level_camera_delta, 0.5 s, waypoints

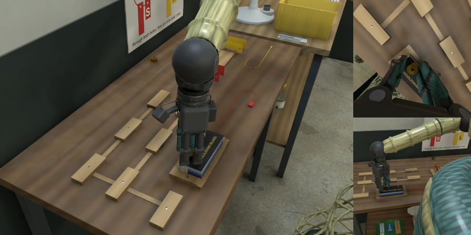R 44 521 550, 0 100 0, -12 0 99, 36. Camera 580, 2 61 79, 100 -3 0

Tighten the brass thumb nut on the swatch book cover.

R500499500500494500473
